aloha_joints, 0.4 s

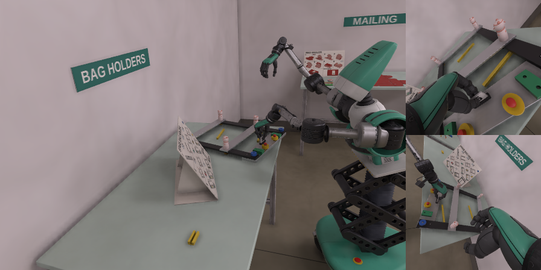R joints 127 66 -50 56 90 -116 -36, 475 -522 355, 0 1 -100, 83 56 1, 45, tips 15 17 124, 21 76 125, 4 76 125, -13 77 122, -28 79 109. L joints 109 -4 -91 75 64 -63 52, 555 -216 55, 2 -1 -100, -83 55 -2, 0, tips 16 -39 125, 24 -54 125, 8 -53 126, -10 -43 56, -22 -42 51. Torso joints 133. Base. Camera 711 1360 753, 11 -91 -39, -99 -9 -8
[1.899, -0.068, -1.593, 1.302, 1.110, -1.106, 0.913, 0.00, 0.016, -0.039, 0.125, 0.024, -0.054, 0.125, 0.008, -0.053, 0.126, -0.010, -0.043, 0.056, -0.022, -0.042, 0.051, 2.222, 1.161, -0.881, 0.970, 1.573, -2.018, -0.634, 0.46, 0.015, 0.017, 0.124, 0.021, 0.076, 0.125, 0.004, 0.076, 0.125, -0.013, 0.077, 0.122, -0.028, 0.079, 0.109, 0.133, 0.000, 0.000, 0.000]

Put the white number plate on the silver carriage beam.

[1.903, -0.078, -1.581, 1.282, 1.135, -1.122, 0.890, 0.05, 0.016, -0.036, 0.125, 0.024, -0.058, 0.125, 0.008, -0.056, 0.126, -0.010, -0.042, 0.056, -0.022, -0.042, 0.051, 2.223, 1.161, -0.880, 0.970, 1.573, -2.019, -0.633, 0.46, 0.015, 0.017, 0.124, 0.021, 0.076, 0.125, 0.004, 0.076, 0.125, -0.013, 0.077, 0.122, -0.028, 0.079, 0.109, 0.133, 0.000, 0.000, 0.000]
